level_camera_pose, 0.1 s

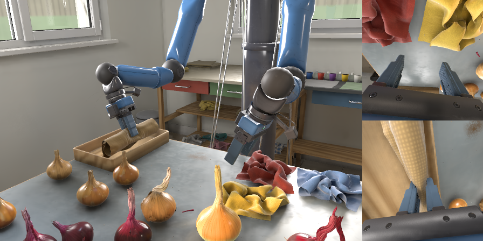R -187 378 1033, 33 92 -23, 76 -40 -52, 18. L 142 357 784, -36 91 22, -63 -6 -77, 70. Base. Camera 452, -1 31 95, 100 3 0
R453594508533592477576460448018 L536589446464591522437494423070 B500500500

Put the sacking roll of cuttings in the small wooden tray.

R452596509535591477575458449012
